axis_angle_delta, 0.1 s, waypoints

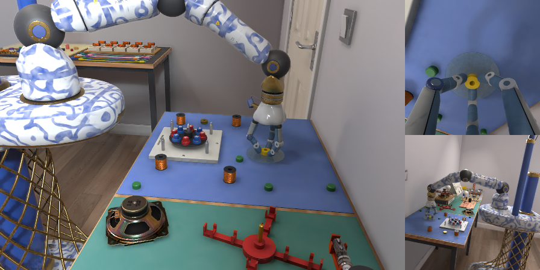R 644 80 26, 0 0 -100, 99 11 0, 23, tips 0 -20 146, 16 10 146, -17 10 146. Base. Camera 547 -768 471, -10 90 -44, 99 11 1

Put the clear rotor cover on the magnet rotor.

position: -1.0 0.2 1.4; rotation: -0.97 -0.17 -0.16 0.7; gripper: 0.9; thumb: 0.0 1.1 -0.4; index: -1.4 -0.8 -0.7; middle: 1.3 -0.7 -0.6
base: 0.0 0.0 0.0
